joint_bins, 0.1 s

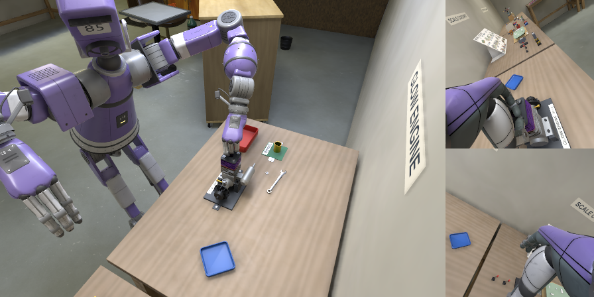R joints 28 112 21 105 105 -72 23, 446 -382 385, 0 0 -100, 100 0 0, 96, tips 15 -12 123, 21 106 124, 4 106 125, -13 107 122. L joints 146 51 -131 112 117 -33 -23, 474 122 157, 0 0 -100, -41 91 0, 0, tips 18 -35 105, 19 -56 108, 7 -45 64, -10 -43 56. Torso joints 442. Base. Camera 876 -425 796, -46 58 -68, 79 61 -1

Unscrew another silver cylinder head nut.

128 128 128 128 128 128 128 255 128 128 128 128 128 128 128 128 128 128 128 128 143 119 109 136 104 144 173 0 128 128 128 128 128 128 128 128 128 128 128 128 128 128 128 128
